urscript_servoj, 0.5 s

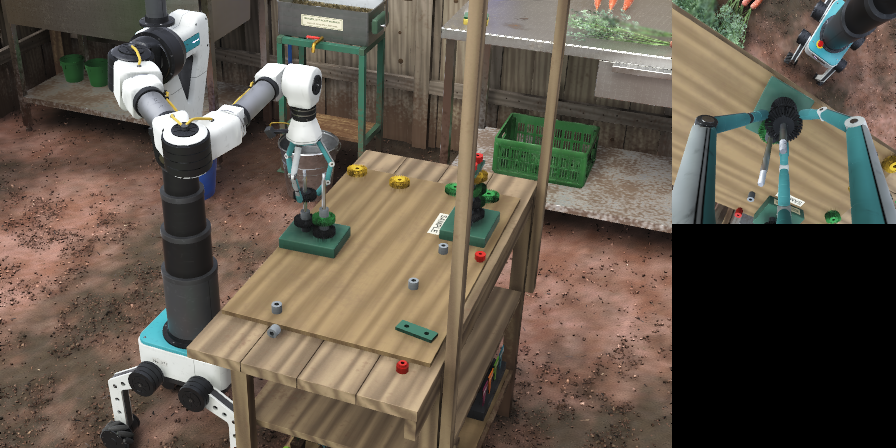R joints 82 44 -82 134 87 -96 -3, 425 -99 150, 0 0 -100, -4 100 0, 52, tips 0 -33 199, 28 16 199, -27 16 199. Torso joints 419. Base. Camera 1331 -1991 1290, -34 79 -51, 92 40 0
servoj([1.4351, 0.7685, -1.4325, 2.3358, 1.5198, -1.6747, -0.0554])
rq_move(180)
set_thumb([0.000, -0.033, 0.199])
set_index([0.028, 0.016, 0.199])
set_middle([-0.027, 0.016, 0.199])
set_torso([0.419])
set_base([0.000, 0.000, 0.0000])

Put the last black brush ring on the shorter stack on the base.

servoj([1.3789, 0.7708, -1.4979, 2.3304, 1.4151, -1.6249, -0.0629])
rq_move(202)
set_thumb([0.000, -0.018, 0.196])
set_index([0.008, 0.004, 0.193])
set_middle([-0.007, 0.005, 0.193])
